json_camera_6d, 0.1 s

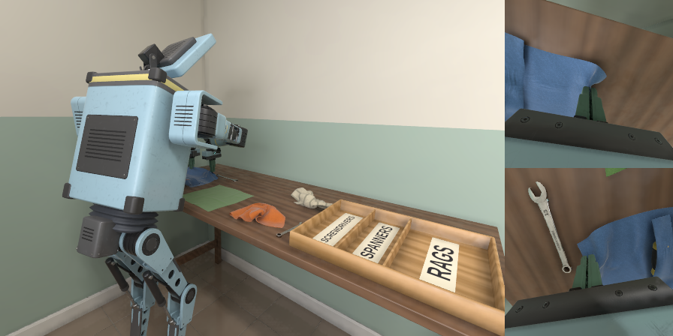R -240 11 1485, 1 96 27, -65 21 -73, 1. L -400 -6 1621, 0 97 24, 66 -18 73, 2. Base. Camera 1246, 2 -97 -22
{"right": {"position": [-0.240, 0.011, 1.485], "rotation": [0.760, 0.164, -0.629, -0.649, 0.213, -0.730], "gripper": 0.001}, "left": {"position": [-0.400, -0.006, 1.621], "rotation": [-0.754, -0.160, 0.638, 0.657, -0.179, 0.732], "gripper": 0.002}, "base": [0.000, 0.000, 0.000]}

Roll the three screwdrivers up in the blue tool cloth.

{"right": {"position": [-0.246, -0.005, 1.475], "rotation": [0.760, 0.161, -0.629, -0.649, 0.230, -0.725], "gripper": 0.000}, "left": {"position": [-0.407, -0.030, 1.607], "rotation": [-0.754, -0.159, 0.638, 0.657, -0.209, 0.724], "gripper": 0.000}, "base": [0.000, 0.000, 0.000]}
